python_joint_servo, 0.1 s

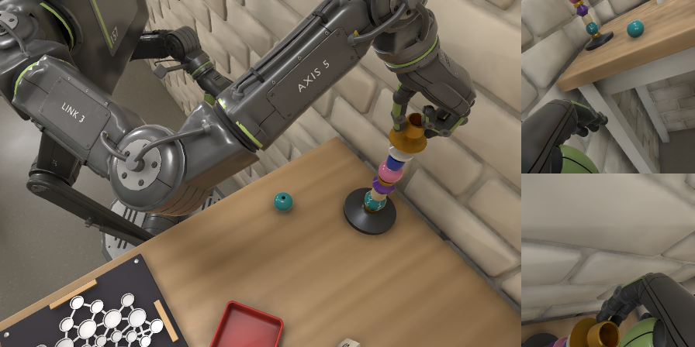R joints 89 37 -59 78 60 -90 33, 621 -238 1164, -1 0 -100, 100 0 -1, 26, tips 14 25 125, 24 65 125, 6 67 125, -10 40 66, -22 39 59. L joints -25 3 -30 136 -1 -60 1, 288 -7 862, 16 -28 -95, -87 41 -27, 96, tips 15 12 123, 21 -106 124, 4 -106 125, -13 -107 122, -28 -104 102. Torso joints 458. Base. Camera 434 -613 1553, -6 56 -83, 99 11 1
right.servo_j([1.549, 0.642, -1.029, 1.357, 1.047, -1.563, 0.570])
right.gripper.move(0.026)
right.move_thumb(0.014, 0.025, 0.125)
right.move_index(0.024, 0.065, 0.125)
right.move_middle(0.006, 0.067, 0.125)
right.move_ring(-0.010, 0.040, 0.066)
right.move_little(-0.022, 0.039, 0.059)
left.servo_j([-0.436, 0.048, -0.532, 2.377, -0.011, -1.047, 0.018])
left.gripper.move(0.096)
left.move_thumb(0.015, 0.012, 0.123)
left.move_index(0.021, -0.106, 0.124)
left.move_middle(0.004, -0.106, 0.125)
left.move_ring(-0.013, -0.107, 0.122)
left.move_little(-0.028, -0.104, 0.102)
torso.move(0.458)
base.move(0.000, 0.000, 0.000)

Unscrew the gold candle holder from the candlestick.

right.servo_j([1.574, 0.582, -1.077, 1.357, 0.899, -1.696, 0.891])
right.gripper.move(0.009)
right.move_thumb(0.017, 0.037, 0.122)
right.move_index(0.023, 0.063, 0.124)
right.move_middle(0.006, 0.064, 0.124)
right.move_ring(-0.010, 0.041, 0.063)
right.move_little(-0.021, 0.040, 0.056)
left.servo_j([-0.435, 0.047, -0.532, 2.376, -0.011, -1.048, 0.018])
